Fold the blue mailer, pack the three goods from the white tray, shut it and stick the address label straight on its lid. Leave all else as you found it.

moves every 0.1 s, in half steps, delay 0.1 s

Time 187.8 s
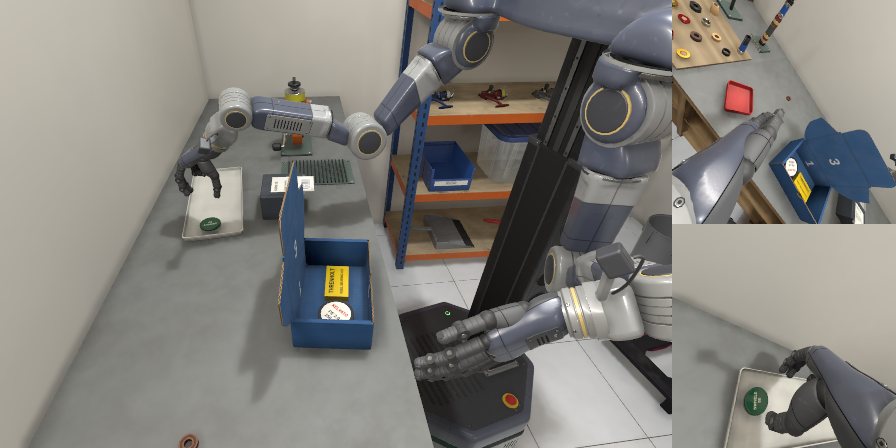C538 R418630443500600500402500522060t515509624i524584625m507585625r490540566l478540559e516599460 L536602336442525577562452562029t555396574i527357597m504347602r482356597l460377585e608624370

R500572500
R501558503
R501542503
R502532501
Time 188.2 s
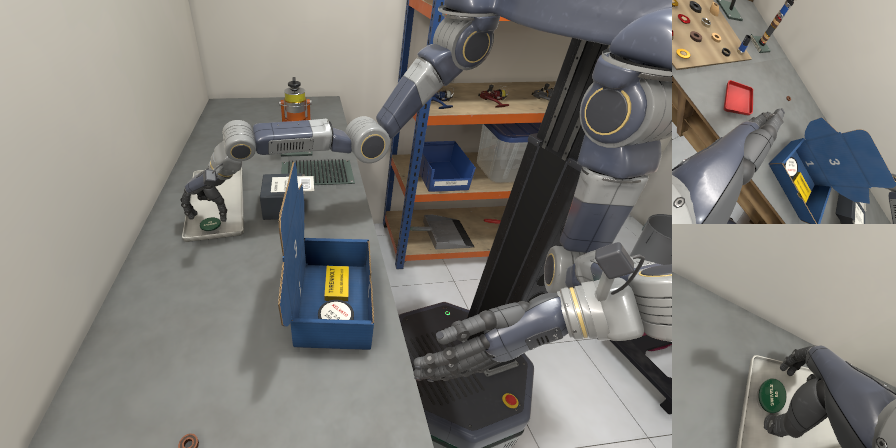C538 R417646443501600500402501522068t515505624i524588625m507588625r490540566l478540559e518601461 L536603336442526577562452562029t555396574i527357597m504347602r482356597l460377585e608624370

R504524502
R504512502
hold
hold
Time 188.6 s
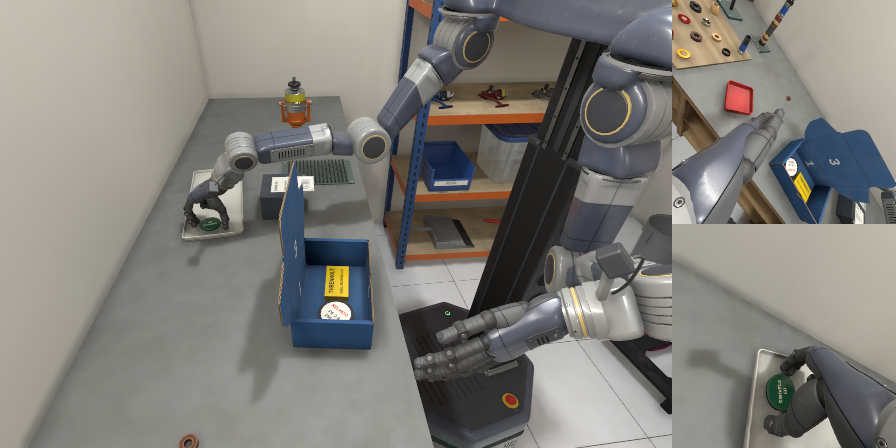C538 R418652443500600500402500522068t515505624i524588625m507588625r490540566l478540559e519602461 L536603336442525577562452562029t555396574i527357597m504347602r482356597l460377585e608624370

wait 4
R502496501
hold
hold
hold
Rt500506500i500495500m500495500
hold
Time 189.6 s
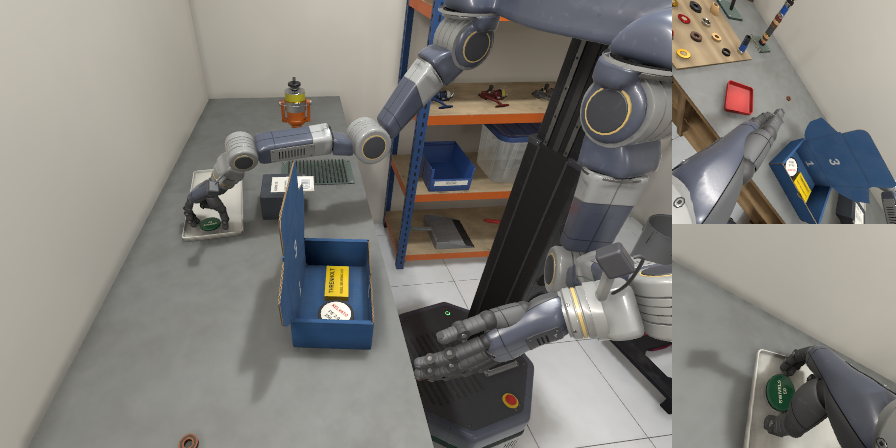C538 R418651443500600500402500522068t515505624i524588625m507588625r490540566l478540559e519602461 L536603336442525577562452562029t555396574i527357597m504347602r482356597l460377585e608624370

Rt500505500i500495500m500495500
Rt500504500i500495500m500495500
Rt500504500i500495500m500495500
Rt500504500i500495500m500495500
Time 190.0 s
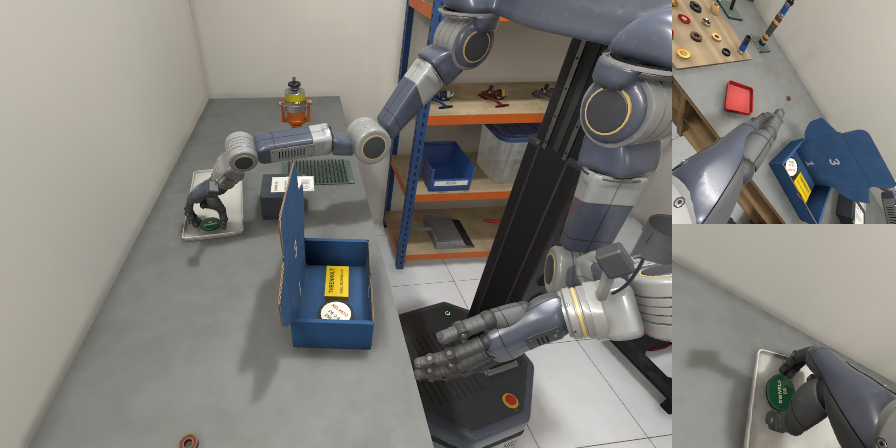C538 R418651443500600500402500522055t515511624i524582625m507582625r490540566l478540559e519602461 L536603336442525577562452562029t555396574i527357597m504347602r482356597l460377585e608624370

Rt500504500i500495500m500495500
Rt500499500i500495500m499500500
Rt499500500i501500500m500499500
Rt500506499i500499500m500497499r500500499l501500500
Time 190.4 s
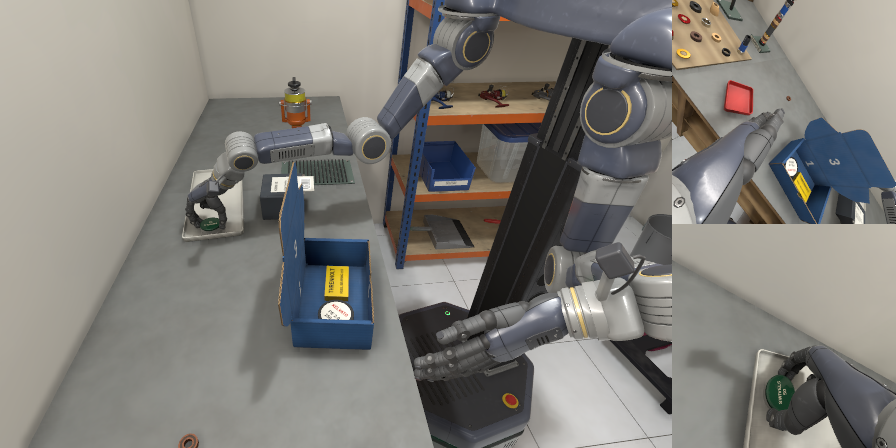C538 R418651443500600500402500522049t515513625i524576625m506578626r490540566l478540559e519602461 L536603336442525577562452562029t555396574i527357597m504347602r482356597l460377585e608624370

Rt501512499i499497500m500494499r500500497l501500498
Rt501514498i499494499m500493498
Rr500500497l501500497
Rt501514498i500492499m500492498r500500497
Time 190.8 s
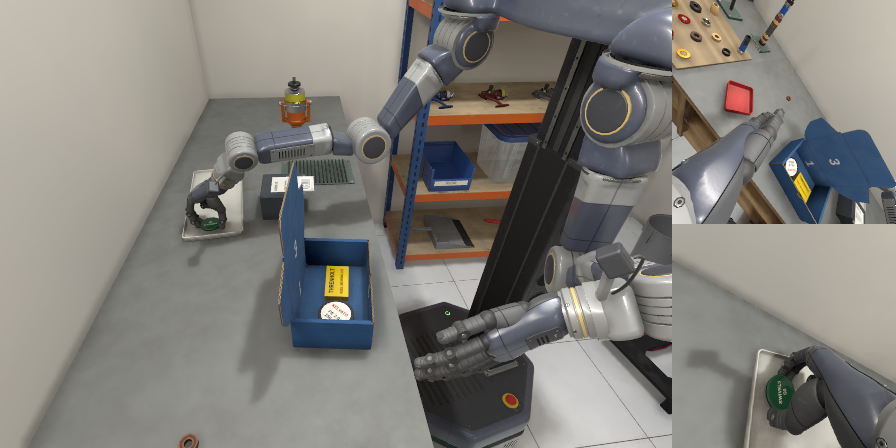C538 R418651443500600500402500522046t515515624i524576625m506577625r490540563l479540558e519602461 L536603336442525577562452562029t555396574i527357597m504347602r482356597l460377585e608624370

Rr500500497l500500498
Ri499493499r500500497l500500498
hold
R502482501r500501497l500501498
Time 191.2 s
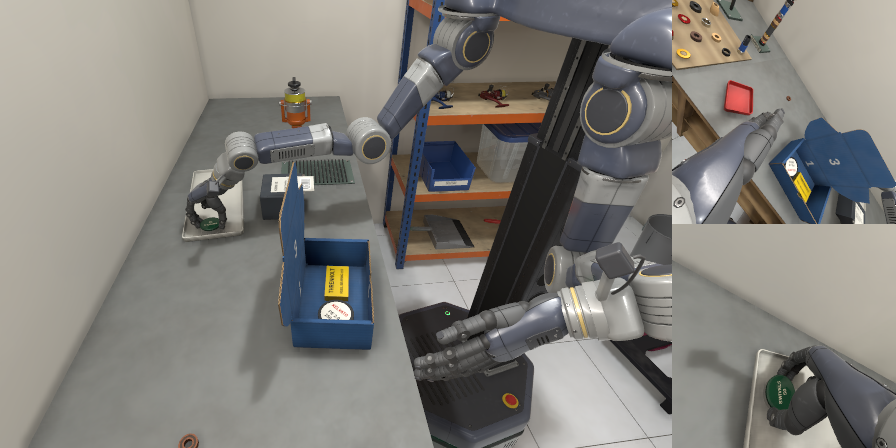C538 R418651443500600500402500522046t515515624i524576625m507577625r490540560l479540555e519602461 L536602336442525577562452562029t555396574i527357597m504347602r482356597l460377585e608624370

R504450502
R526436500500498500500l500501498
R564448499500496500500r499501498l500501498
R592466498500494500500
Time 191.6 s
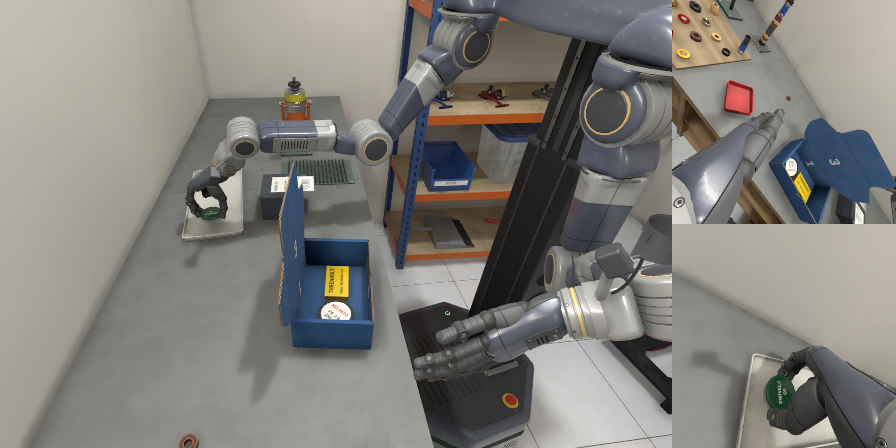C538 R422641443500600500402500521046t515515624i524576625m507577625r490541557l479541552e520603461 L536603336442526577562452562029t555396574i527357597m504347602r482356597l460377585e608624370

R606476497500492500500
R608480496500492500500r500502499
R607480498501492498500
R607480498501492498500
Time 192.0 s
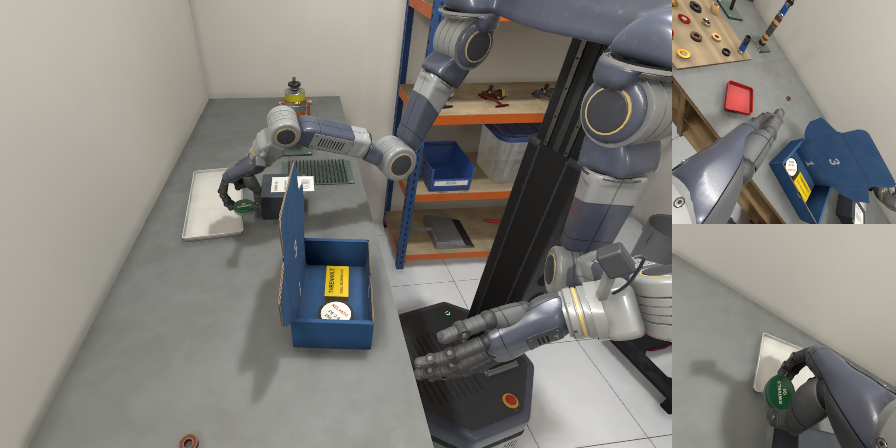C538 R444636442499600500401499515046t515515624i524576625m507577625r490543556l478542551e536615464 L536602336442525577562452562029t555396574i527357597m504347602r482356597l460377585e608624370

R607480498501492498500
R607480498501492498500
R607480498501492498500
R608482496499492497500
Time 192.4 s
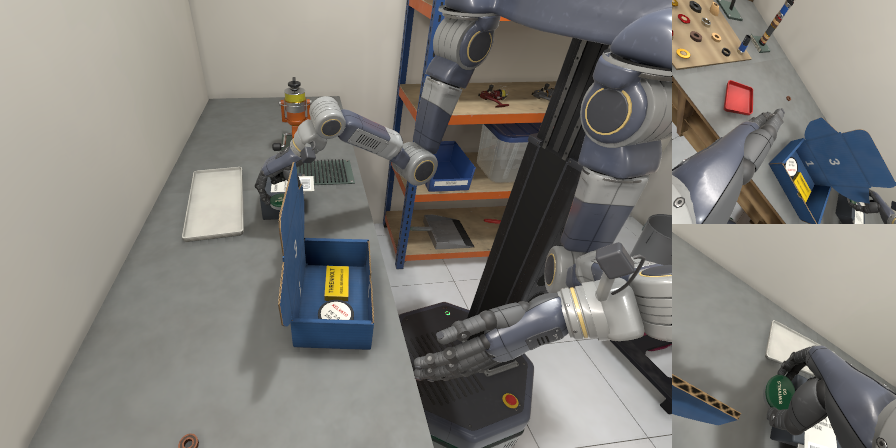C538 R468631441499600500400499509046t515515624i524576625m507577625r490543556l478542551e551622468 L536603336442525577562452562029t555396574i527357597m504347602r482356597l460377585e608624370

R606482497499494497500
R605480495501494498500
R607480489501492498500
R594484468501492498500
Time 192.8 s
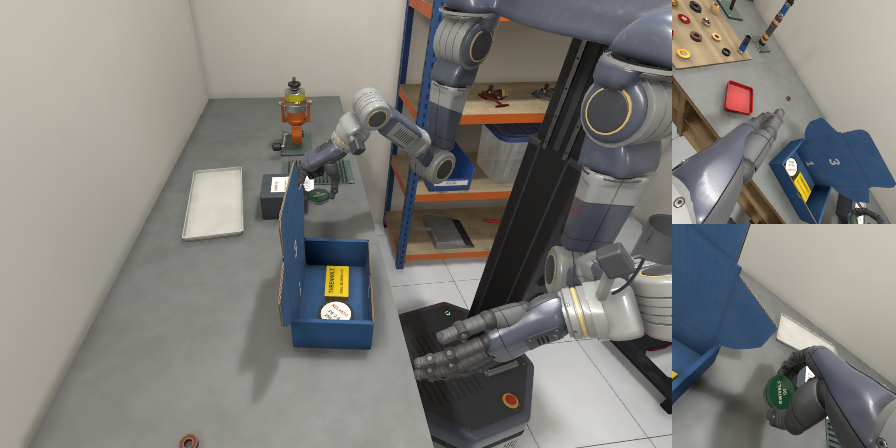C538 R491627440499600500400499504046t515515624i524576625m507577625r490543556l478542551e565625474 L536603336442525577562452562029t555396574i527357597m504347602r482356597l460377585e608624370

R573488440501492498500
R545492415501492498500
R515498400500494500500
R497502394500496500500
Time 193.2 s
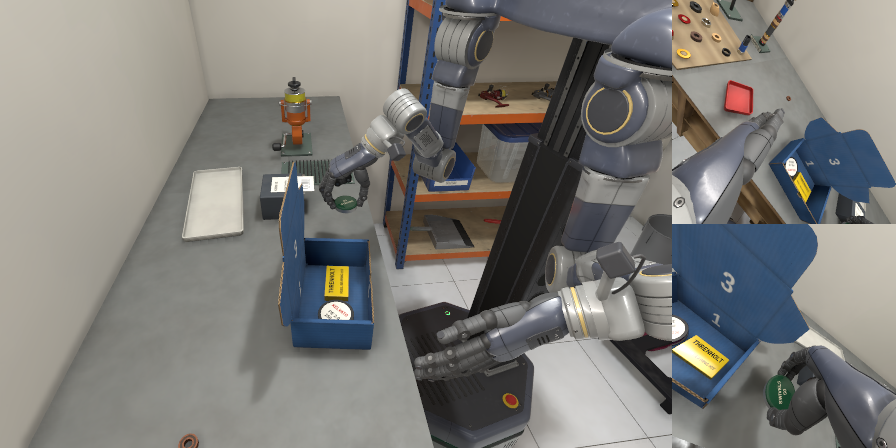C538 R504624425500600500400500498046t515515624i524576625m507577625r490543556l478542551e566625475 L536602336442525577562452562029t555396574i527357597m504347602r482356597l460377585e608624370

R493502395498496499500
R492500397498496499500
R494500397500494500500
R494500397
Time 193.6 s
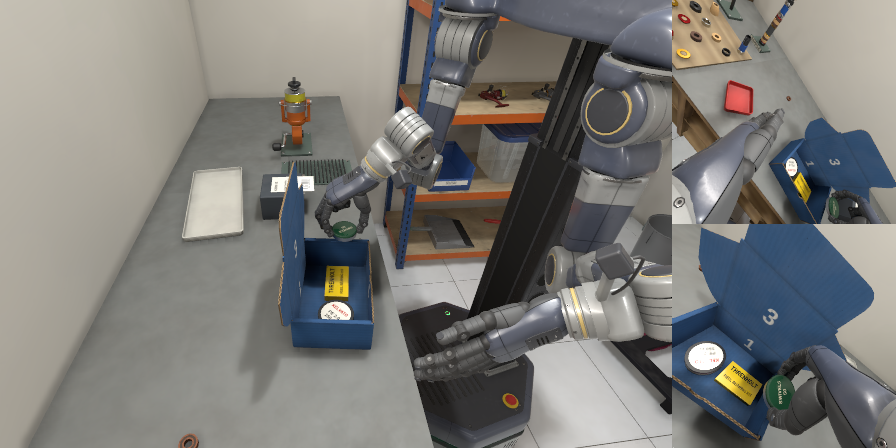C538 R502625401500600501400500495046t515515624i524576625m507577625r490543556l478542551e554622462 L536603336442525577562452562029t555396574i527357597m504347602r482356597l460377585e608624370

R492500397498496499500
R492500397497496501500
R492502397497496501500
R494500421498496499500
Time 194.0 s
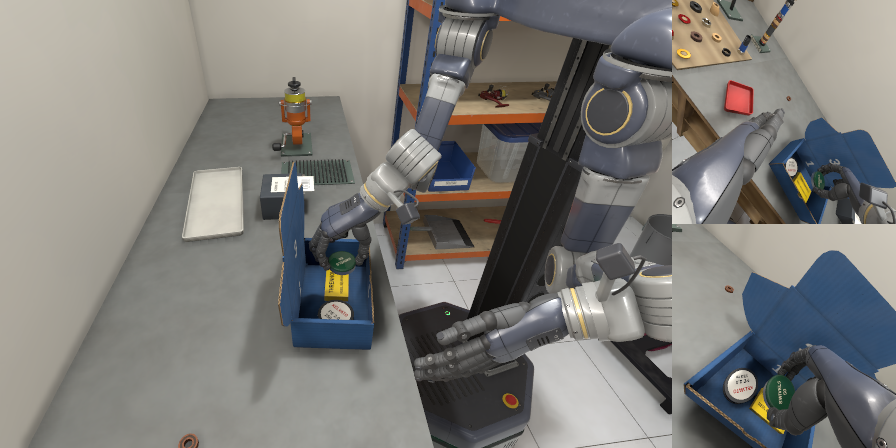C538 R501626377500600501400500492046t515515624i524576625m507577625r490543556l478542551e547614447 L536603336442525577562452562029t555396574i527357597m504347602r482356597l460377585e608624370

R497498466
hold
R502498505
hold
